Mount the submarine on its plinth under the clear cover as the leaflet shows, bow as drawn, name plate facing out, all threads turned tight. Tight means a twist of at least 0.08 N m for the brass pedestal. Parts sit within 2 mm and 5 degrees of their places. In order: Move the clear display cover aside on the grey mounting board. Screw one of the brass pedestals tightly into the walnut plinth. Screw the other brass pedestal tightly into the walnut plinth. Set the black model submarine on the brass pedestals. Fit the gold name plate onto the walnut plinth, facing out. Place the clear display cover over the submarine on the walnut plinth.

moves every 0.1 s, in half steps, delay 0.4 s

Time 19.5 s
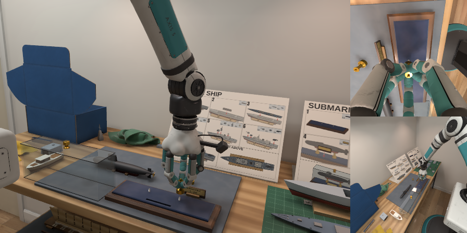C515 R510585400500600500402500481007t500489644i511496643m508509644r493510644l489495644e461441361

R499510499
R499506499i494505496l508502495
R499504499
hold
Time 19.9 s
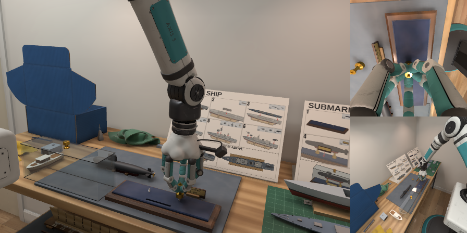C515 R509589400500600500402500481007t500489644i511496643m508509644r493510644l489495644e462443363

hold
hold
R499500499
R499502499500506500500
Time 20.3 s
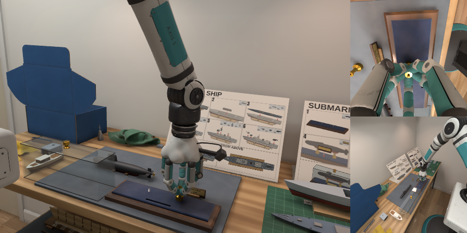C515 R509590400500600500402500481007t500489644i511496643m508509644r493510644l490495644e463444363

R499502499500542500500
R499502499500582500500
R499502499500602500500
R499502499500606500500
R499502499500606500500
R499502499500606500500
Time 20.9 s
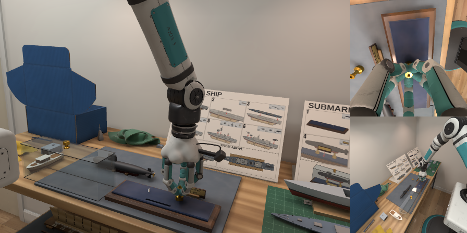C515 R509590400500600500400500502007t500489644i511496643m509508644r493510644l490496644e463444363

R499502499500606500500i493504496m496494497l508501496
R499502499500606500500
R500502500500606500500
R500502500500606500500
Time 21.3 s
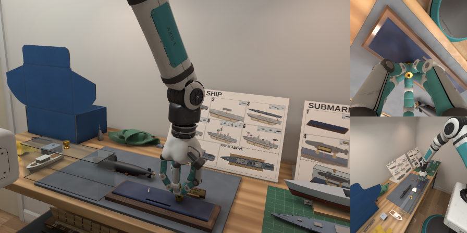C515 R509590400500600500423500564007t500489644i511496643m509508643r494510643l490496644e463444363

R500502500500604500500
R499502499500604500500r502495497l508500495
R499502499500606500500
R500502500501606499500
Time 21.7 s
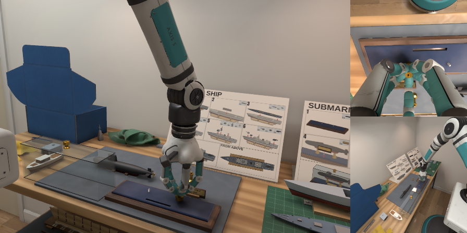C515 R509590400500600500499500600007t500489644i511496643m509507644r494510643l489496644e463445364

R500502500501606499500
R500502497500606500500i494505496m496495496
R500502497501606501500
R499502499500606500500m494495495
